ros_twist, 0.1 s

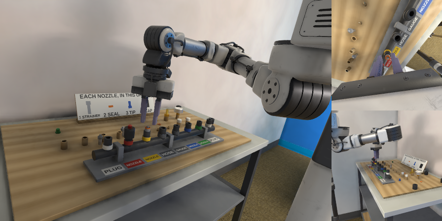R 520 186 124, 1 0 -100, -73 -68 0, 24. Base. Camera 76 496 312, 74 -61 -28, -60 -79 14

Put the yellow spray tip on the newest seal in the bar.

twist: {linear: {x: 0.179, y: -0.154, z: -0.030}, angular: {x: 0.00, y: -0.01, z: 0.21}}
gripper: {position: 0.027}
cmd_vel: {linear: {x: 0.000, y: 0.000}, angular: {z: 0.00}}
